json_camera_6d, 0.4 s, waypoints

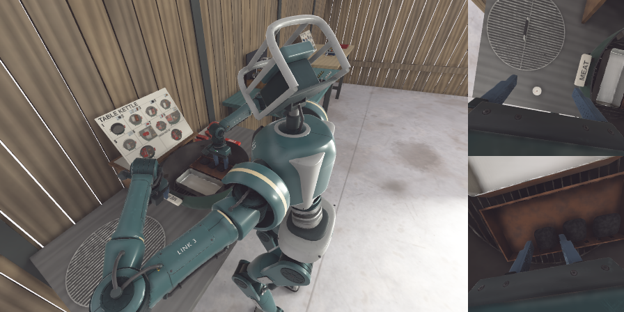R -67 46 1111, 7 79 61, -84 -29 46, 51. L -280 176 715, -19 67 72, 53 -54 65, 110. Base. Camera 856, -7 -79 -61
{"right": {"position": [-0.067, 0.046, 1.111], "rotation": [-0.543, 0.543, -0.641, -0.837, -0.290, 0.464], "gripper": 0.051}, "left": {"position": [-0.280, 0.176, 0.715], "rotation": [-0.827, -0.503, 0.250, 0.528, -0.545, 0.652], "gripper": 0.110}, "base": [0.000, 0.000, 0.000]}

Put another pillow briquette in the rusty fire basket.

{"right": {"position": [0.018, -0.064, 1.088], "rotation": [-0.581, 0.568, -0.583, -0.807, -0.309, 0.503], "gripper": 0.064}, "left": {"position": [-0.280, 0.176, 0.715], "rotation": [-0.827, -0.503, 0.250, 0.528, -0.545, 0.652], "gripper": 0.110}, "base": [0.000, 0.000, 0.000]}
